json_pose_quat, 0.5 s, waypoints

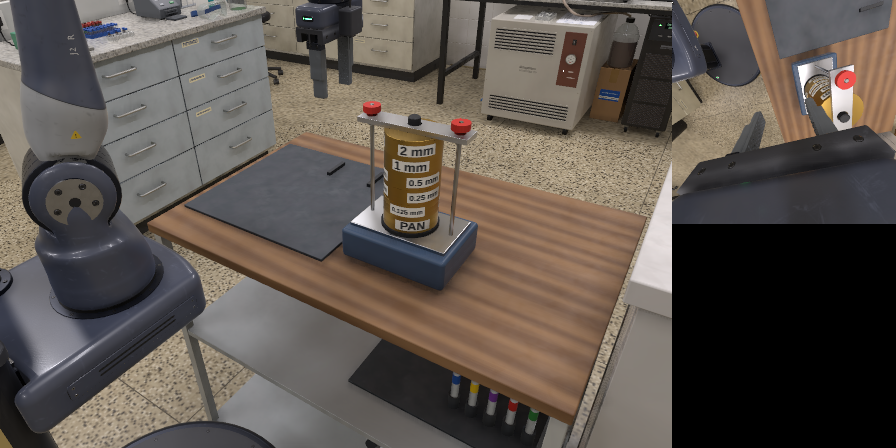R 417 -179 371, 0 1 -100, 100 5 1, 60. Base. Camera -217 -654 628, 66 51 -55, 58 -81 -4
{"arm": {"position": [0.417, -0.179, 0.371], "rotation": [0.001, -0.689, -0.724, -0.005], "gripper": 0.060}, "base": [0.000, 0.000, 0.000]}

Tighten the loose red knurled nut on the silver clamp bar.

{"arm": {"position": [0.381, -0.179, 0.379], "rotation": [0.004, -0.689, -0.725, -0.003], "gripper": 0.061}}
